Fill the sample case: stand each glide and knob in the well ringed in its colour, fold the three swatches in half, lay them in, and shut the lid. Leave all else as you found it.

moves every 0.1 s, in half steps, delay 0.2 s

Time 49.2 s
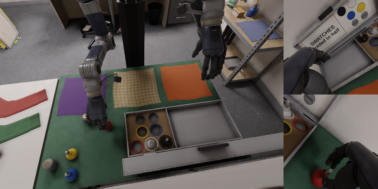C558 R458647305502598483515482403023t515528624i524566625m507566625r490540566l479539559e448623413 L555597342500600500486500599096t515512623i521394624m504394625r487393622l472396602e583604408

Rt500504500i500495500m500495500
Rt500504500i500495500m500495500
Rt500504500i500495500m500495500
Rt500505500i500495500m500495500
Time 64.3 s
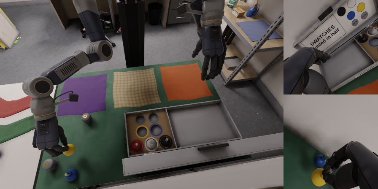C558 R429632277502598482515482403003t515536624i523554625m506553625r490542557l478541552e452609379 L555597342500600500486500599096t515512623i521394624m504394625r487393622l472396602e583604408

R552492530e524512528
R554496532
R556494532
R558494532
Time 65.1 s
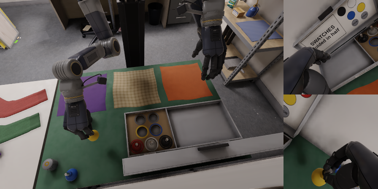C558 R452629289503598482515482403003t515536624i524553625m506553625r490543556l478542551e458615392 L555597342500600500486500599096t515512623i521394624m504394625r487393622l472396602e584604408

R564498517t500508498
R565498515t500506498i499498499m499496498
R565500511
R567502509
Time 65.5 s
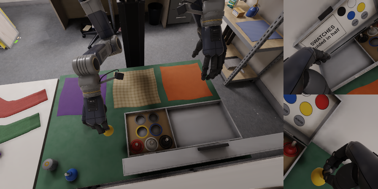C558 R468629294503598483515482403003t515536624i524553625m507553625r490543556l478542551e461616398 L555597342500600500486500599096t515512623i521394624m504394625r487393622l472396602e584604408

R569502510e523492507
R567504509
R563506509500500500500
R557510508
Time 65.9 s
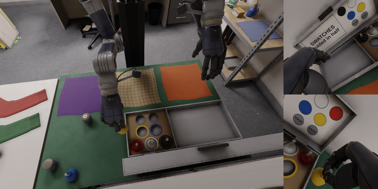C558 R481629295503598483516483403003t515536624i524554625m506553625r490543556l478542551e464616399 L555597342500600500486500599096t515512623i521394624m504394625r487393622l472396602e583604408

R550514507
R542522506
R530534504
R520536503
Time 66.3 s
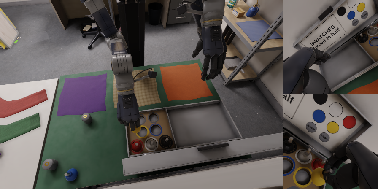C558 R495632297503598483516483403003t515536624i524554625m506553625r490543556l478542551e467615401 L555597342500600500486500599096t515512623i521394624m504394625r487393622l472396602e583604408

R512530502
R508520501
hold
hold
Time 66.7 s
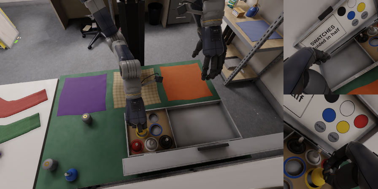C558 R499639297503599483516483403003t515536624i524554625m506553625r490543556l478542551e467615402 L555597342500600500486500599096t515512623i521394624m504394625r487393622l472396602e583604408

hold
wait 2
R496498501
hold
hold
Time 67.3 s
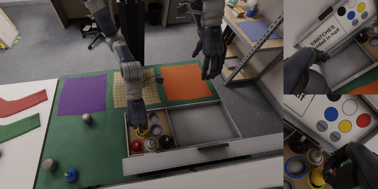C558 R500640297503598483516483403003t515536624i524554625m506553625r490543556l478542551e466615402 L555597342500600500486500599096t515512623i521394624m504394625r487393622l472396602e583604408

hold
R498502502
R496506501
R496508499
R498510500
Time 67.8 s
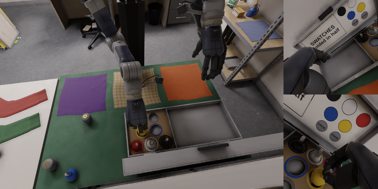C558 R499641297503598483516483403003t515536624i524554625m506553625r490543556l478542551e466615402 L555597342500600500486500599096t515512623i521394624m504394625r487393622l472396602e583604408

R498510502t499507498m500496498
R497510504
R498508502
R498508502
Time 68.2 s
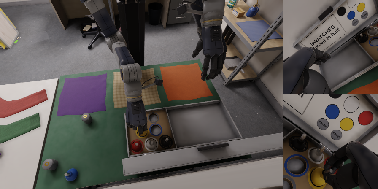C558 R499643297503598483516483403003t515536624i524554625m506553625r490543556l478542551e465616402 L555597342500600500486500599096t515512623i521394624m504394625r487393622l472396602e583604408

R498510502
R500510502
R500506502
R498502502
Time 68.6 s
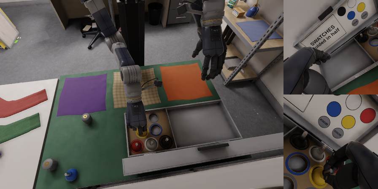C558 R499645297503598483516483403003t515536624i524553625m506553625r490543556l478542551e465616402 L555597342500600500486500599096t515512623i521394624m504394625r487393622l472396602e583604408

hold
hold
Rt499503499i500499500m500498499
Rt500499500i500499500m500499500
Rt500498500i500501500m500501500
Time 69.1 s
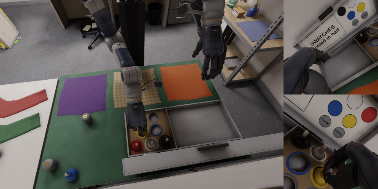C558 R499646297503598483516482403003t515536624i524554625m506554625r490543556l478542551e465616402 L555597342500600500486500599096t515512623i521394624m504394625r487393622l472396602e583604408

Rt500497500i500503500m500503500
Rt500496500i500504500m500504500
Rt500493500i501510500m500511500r500499502l500499501
Rt500496501i500510500m500511500r500497503l500500503
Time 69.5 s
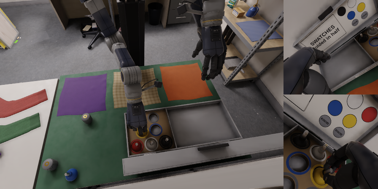C558 R499646297503599483516483403008t515534624i524556625m506556625r490543556l478542551e465616403 L555597342500600500486500599096t515512623i521394624m504394625r487393622l472396602e583604408

Ri499507500m500507500r500498506l500499504
Rt500499500i499502500m500501500r500499504
Rr500500503l501498505
Rr500500502l501498503
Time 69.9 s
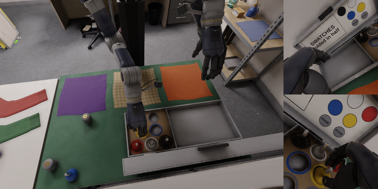C558 R499646297503598483516483403023t515529625i524566625m506567625r490540560l478541554e465616403 L555597342500600500486500599096t515512623i521394624m504394625r487393622l472396602e583604408

Rr500500502l501499503
Rr500500502
Rr500500502
hold
R498490502r500500501
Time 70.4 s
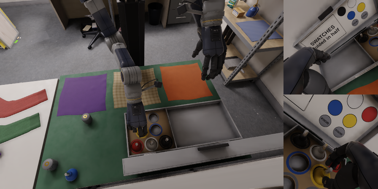C558 R499646297503598483516483403023t515528624i524566625m506566625r490540564l479539559e465616403 L555597342500600500486500599096t515512623i521394624m504394625r487393622l472396602e583604408

R497472504
R497456504498500500500
R495448503496500499500
R478450501494500499500
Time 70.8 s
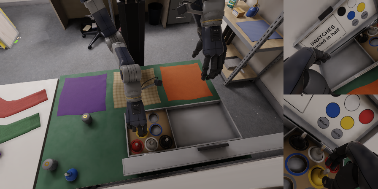C558 R499642297503598483516482403023t515528624i524566625m506566625r490540565l479539559e465616402 L555597342500600500486500599096t515512623i521394624m504394625r487393622l472396602e583604408

R454458498490500499500
R432470493488502498500
R422480491486502498500
R423488487490500499500e479510507
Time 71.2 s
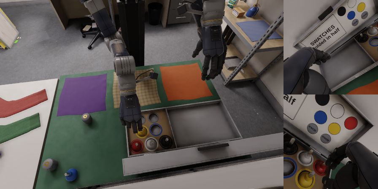C558 R492633296504597477515476404023t515528624i524566625m506566625r490540565l479539559e464616402 L555597342500600500486500599096t515512623i521394624m504394625r487393622l472396602e583604408

R430496484e490504497
R434498481
R435500477
R435500473
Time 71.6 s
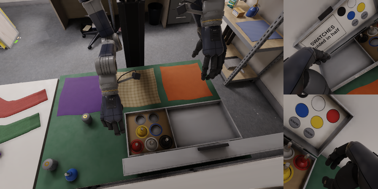C558 R477631293504596471515471405023t515528624i524566625m506566625r490540565l479539559e459618403 L555597342500600500486500599096t515512623i521394624m504394625r487393622l472396602e583604408

R436500467
R437498463498500500500
R437498461
R439500461
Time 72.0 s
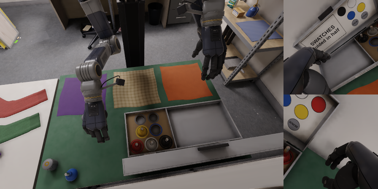C558 R463631286504596472515471405023t515528624i524566625m506566625r490540565l479539559e458617398 L555597342500600500486500599096t515512623i521394624m504394625r487393622l472396602e584604408

R441500459
R443500458
R445500458
R447502458
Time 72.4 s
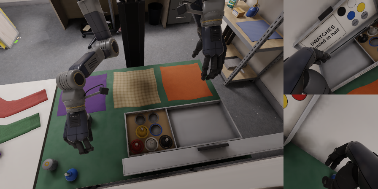C558 R450631276504596471515471405023t515528624i524566625m506566625r490540565l479539559e456614389 L555597342500600500486500599096t515512623i521394624m504394625r487393622l472396602e584604408

R449502459
R452508457
R456516455e482468453
R460522456
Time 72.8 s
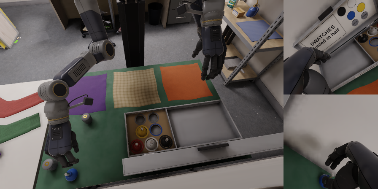C558 R439632267504596471515471405023t515528624i524566625m506566625r490540565l479539559e453609379 L555597342500600500486500599096t515512623i521394624m504394625r487393622l472396602e584604408

R467522461
R474518470
R483514479
R489508488
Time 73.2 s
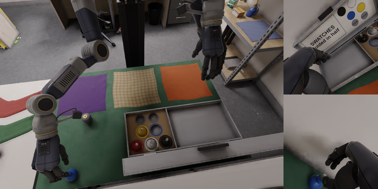C558 R431637257505596471515471405023t515528624i524566625m506566625r490540565l479539559e448603369 L555597342500600500486500599096t515512623i521394624m504394625r487393622l472396602e583604408

hold
hold
R500498502
hold
hold
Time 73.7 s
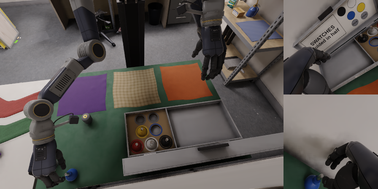C558 R429638255504596471515471406023t515528624i524566625m506566625r490540565l479539559e446600367 L555597342500600500486500599096t515512623i521394624m504394625r487393622l472396602e583604408

hold
hold
R502498502
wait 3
R500506502
R500514502
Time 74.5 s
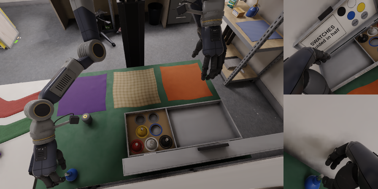C558 R429638254504596471515471406023t515528624i524566625m506566625r490540565l479539559e446600367 L555597342500600500486500599096t515512623i521394624m504394625r487393622l472396602e584604408

R500522502
R500526502
R500526500
R500522500
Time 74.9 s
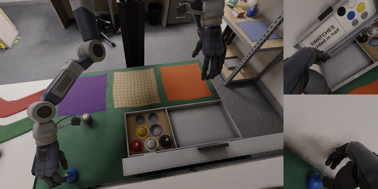C558 R429642254504596471515471406023t515528624i524566625m506566625r490540565l479539559e445600367 L555597342500600500486500599096t515512623i521394624m504394625r487393622l472396602e584604408

R500514502
R500508502
R500506502
hold
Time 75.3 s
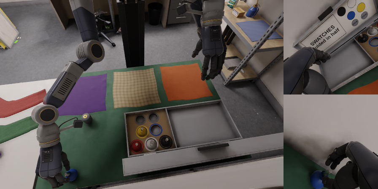C558 R429647254504596471515471406023t515528624i524566625m506566625r490540565l479539559e444600367 L555597342500600500486500599096t515512623i521394624m504394625r487393622l472396602e583604408

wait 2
Rt500504500i500496500m500495500
hold
Rt500504500i500496500m500495500
Rt500503500i500496500m500495500
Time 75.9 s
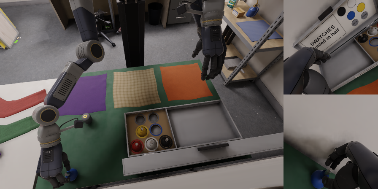C558 R429647254504596471515471406021t515529624i524565625m506564625r490540565l479539559e444600367 L555597342500600500486500599096t515512623i521394624m504394625r487393622l472396602e583604408

Rt500503500i500496500m500495500
Rt500503500i500495500m500495500
Rt500504500i500495500m500495500
Rt500504500i500495500m500494500
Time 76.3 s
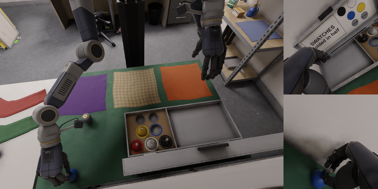C558 R429647254504596471515471406010t515533624i524560625m506557626r490540565l479539559e444600367 L555597342500600500486500599096t515512623i521394624m504394625r487393622l472396602e583604408

Rt500499500i500495500m500500499
Rt500502500i500498500m500497499
Rt500507498i499498499m500496498
Rt501511497i499498498m500494497r500500497l500500497
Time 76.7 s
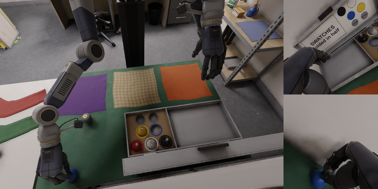C558 R429647254504596471515471406005t515534625i524554626m506555626r490540565l479539559e444600367 L555597342500600500486500599096t515512623i521394624m504394625r487393622l472396602e583604408

Rt501508497m499495497l501500497
Rm499495498r500500497
Rt500507498r500500497l501501498
Rl500500498
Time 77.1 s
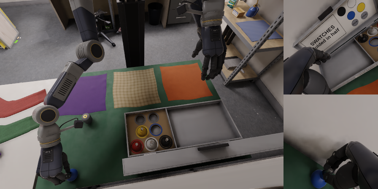C558 R429647254504596471515471406003t515536624i524554625m507554626r490540563l479539557e444600367 L555597342500600500486500599096t515512623i521394624m504394625r487393622l472396602e583604408

hold
R500488502m500496498r499501498l500501498
R499472504
R501456506
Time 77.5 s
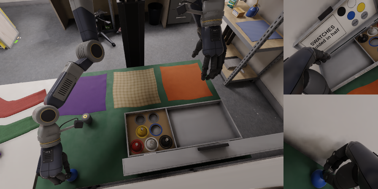C558 R429647254504596471515471405003t516536624i524554625m506553626r490540560l479539554e444600367 L555597342500600500486500599096t515512623i521394624m504394625r487393622l472396602e584604408

R504450513r500501499l500501499
R509450523
R519454541
R529460555502500498500r500501499
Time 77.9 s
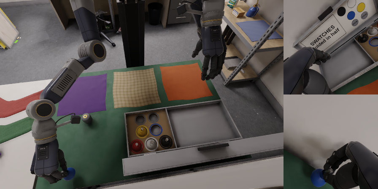C558 R429638256504596471515470406003t516536624i524554625m506553626r490541558l478541553e446601367 L555597342500600500486500599096t515512623i521394624m504394625r487393622l472396602e584604408

R536466562t500508497i499497499l500500499
R542474560t500510497i499496499m500495498r500501498e530528545
R543480554500500500500e528524544
R543484550r500501499
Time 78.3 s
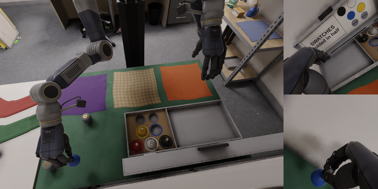C558 R437630269505596471514471405003t516536624i524555625m506553626r490542557l478541552e453609378 L555597342500600500486500599096t515512623i521394624m504394625r487393622l472396602e584604408

R546488547l500501499
R548492545t499509497m499494497
R552490544
R554490544t499508498m499495498
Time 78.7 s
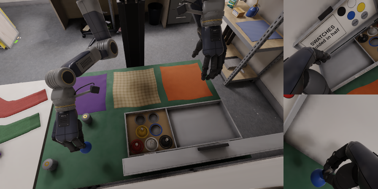C558 R446627278504596471514471405003t516536624i524554625m507553626r490543556l478542551e456613386 L555597342500600500486500599096t515512623i521394624m504394625r487393622l472396602e584604408

R556492544t499509497m500495497
R559494543
R561494537t500510497
R562494533
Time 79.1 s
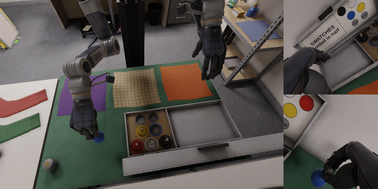C558 R458625287504596471514471405003t515536624i524554625m506553626r490543556l478542551e457616395 L555597342500600500486500599096t515512623i521394624m504394625r487393622l472396602e583604408

R563496529t499508497i499497499m499496498
R563496523t499507498
R564498517l501499501
R565498513i500497499r500500501
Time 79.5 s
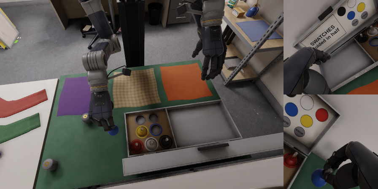C558 R472625294505596471514471405003t515536624i523554625m506553626r490543556l478542551e458618401 L555597342500600500486500599096t515512623i521394624m504394625r487393622l472396602e583604408

R567498511e526492504
R569500512
R569500512
R567502511
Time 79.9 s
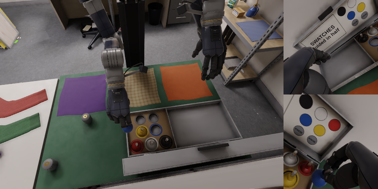C558 R489625296505596471514471405003t515536624i524554625m506553625r490543557l478541552e463617403 L555597342500600500486500599096t515512623i521394624m504394625r487393622l472396602e583604408

R567500511
R563504511
R561506509
R556518506
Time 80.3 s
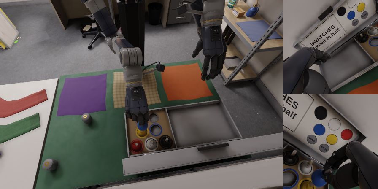C558 R504625298505596471514471405003t515536624i524554625m506553625r490543557l478541552e467615403 L555597342500600500486500599096t515512623i521394624m504394625r487393622l472396602e583604408

R550534505
R536546503m500497499
R518546502
R504540503
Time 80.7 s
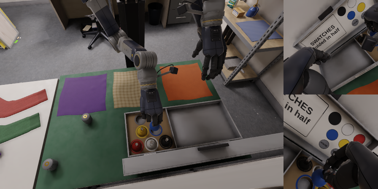C558 R514631299504596472514471405003t515536624i524554625m506553625r490543557l478541552e470614403 L555597342500600500486500599096t515512623i521394624m504394625r487393622l472396602e583604408

R499532504
R498520502
hold
R498500502
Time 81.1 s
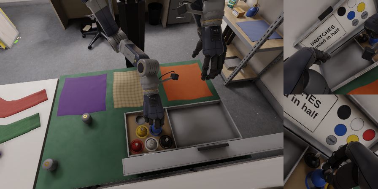C558 R516640299505596471514471405003t515536624i524554625m506554626r490543557l478541552e468615404 L555597342500600500486500599096t515512623i521394624m504394625r487393622l472396602e583604408

hold
hold
R497500504
R495504503
R495506503
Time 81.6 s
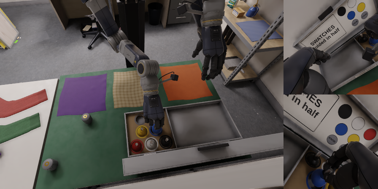C558 R516640299505596471514471405003t515536624i524554625m506554626r490543557l478541552e468615404 L555597342500600500486500599096t515512623i521394624m504394625r487393622l472396602e583604408

R495508503
R497508504
R498508502
R498508502
